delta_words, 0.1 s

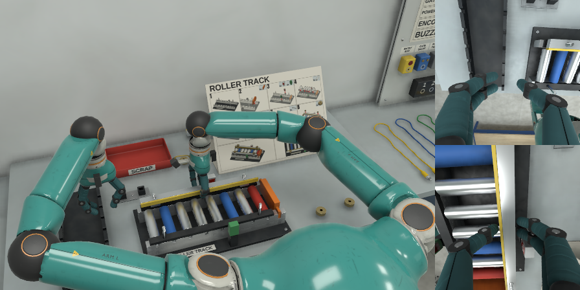R -46 915 950, -1 100 0, -31 -1 95, 30, tips 0 -24 145, 12 23 146, -12 23 146. L -289 831 801, 0 100 0, 95 0 31, 31, tips 0 25 145, 12 -24 147, -12 -24 147. Base. Camera 1003, 0 62 78, 100 0 0

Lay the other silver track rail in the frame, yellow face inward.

R right 0 open 9t500495500i500504500m500504500 L up 1 open 1t500500500i500500500m500500500 B500500500
